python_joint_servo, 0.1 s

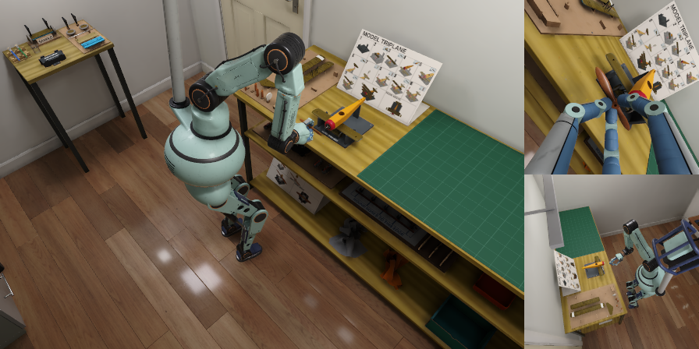R joints 59 43 139 97 70 -116, 319 -169 892, 80 39 -45, 55 -77 32, 7, tips 0 -8 146, 15 9 147, -8 4 146. Torso joints 278. Base. Camera -402 -1114 2016, 29 57 -77, 86 -50 -4
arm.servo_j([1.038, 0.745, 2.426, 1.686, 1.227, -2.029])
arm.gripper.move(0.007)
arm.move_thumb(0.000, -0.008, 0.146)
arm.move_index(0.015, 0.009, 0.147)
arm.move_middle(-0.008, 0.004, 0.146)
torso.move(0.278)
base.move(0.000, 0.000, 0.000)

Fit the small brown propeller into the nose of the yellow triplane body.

arm.servo_j([1.085, 0.874, 2.392, 1.717, 1.386, -2.193])
arm.gripper.move(0.000)
arm.move_thumb(0.000, -0.005, 0.144)
arm.move_index(0.009, 0.005, 0.144)
arm.move_middle(-0.002, 0.004, 0.144)
